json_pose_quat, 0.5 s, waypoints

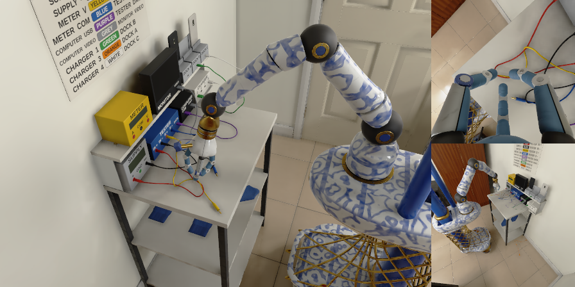R 570 230 914, 18 26 -95, 37 -91 -18, 25, tips 0 -20 147, 17 11 146, -18 10 147. Base. Camera 180 912 1749, 31 -67 -67, -92 -38 -4
{"arm": {"position": [0.570, 0.230, 0.914], "rotation": [0.116, -0.970, -0.179, -0.113], "gripper": 0.025, "thumb": [0.000, -0.020, 0.147], "index": [0.017, 0.011, 0.146], "middle": [-0.018, 0.010, 0.147]}, "base": [0.000, 0.000, 0.000]}

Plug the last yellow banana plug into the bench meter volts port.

{"arm": {"position": [0.507, 0.230, 0.914], "rotation": [0.151, -0.885, -0.436, 0.066], "thumb": [0.000, -0.020, 0.146], "index": [0.018, 0.010, 0.146]}}
